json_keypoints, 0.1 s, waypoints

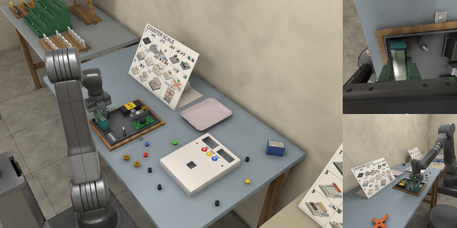R 296 397 52, 0 0 -100, 100 -3 0, 29. Base. Camera -113 -708 1050, 45 61 -65, 80 -60 -1
{"arm": {"points": [296.4, 397.6, 172.3, 271.9, 397.9, 52.3, 320.8, 396.6, 52.3]}, "base": [0.0, 0.0, 0.000]}

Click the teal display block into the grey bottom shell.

{"arm": {"points": [296.3, 397.8, 169.6, 286.2, 397.6, 49.6, 306.5, 397.1, 49.6]}, "base": [0.2, -0.7, 0.000]}
